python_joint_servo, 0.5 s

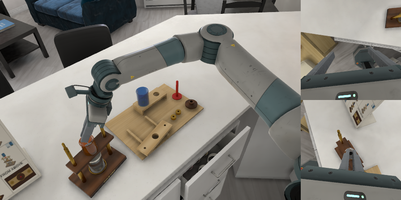R joints 98 39 -95 100 -92 62 17, 702 -122 217, 33 34 -88, 72 -70 0, 12. L joints 109 46 -96 103 105 -94 57, 590 260 276, 0 0 -100, 0 -100 0, 128. Torso joints 800. Base. Camera 230 130 829, 43 -58 -70, -84 -54 -7
right.servo_j([1.716, 0.689, -1.652, 1.753, -1.598, 1.088, 0.290])
right.gripper.move(0.012)
left.servo_j([1.906, 0.799, -1.678, 1.798, 1.825, -1.648, 0.999])
left.gripper.move(0.128)
torso.move(0.800)
base.move(0.000, 0.000, 0.000)

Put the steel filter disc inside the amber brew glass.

right.servo_j([1.709, 0.688, -1.652, 1.750, -1.599, 1.083, 0.279])
right.gripper.move(0.022)
